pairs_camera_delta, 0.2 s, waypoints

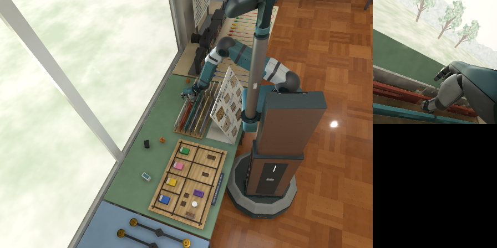R 10 -163 1728, 0 62 78, -78 -49 39, 42, tips 15 8 125, 15 86 126, 7 44 74. Base. Camera 2203, -12 -56 -82

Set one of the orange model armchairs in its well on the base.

position x=+0 y=+0 z=+0 rotation rx=+0.1 ry=+0.1 rz=+0.0 grip=-1 thumb thumb_x=+0 thumb_y=+0 thumb_z=+0 index index_x=+0 index_y=+0 index_z=+0 middle middle_x=+0 middle_y=+0 middle_z=-1 | base forward=+44 left=+0 turn_left=+0.9
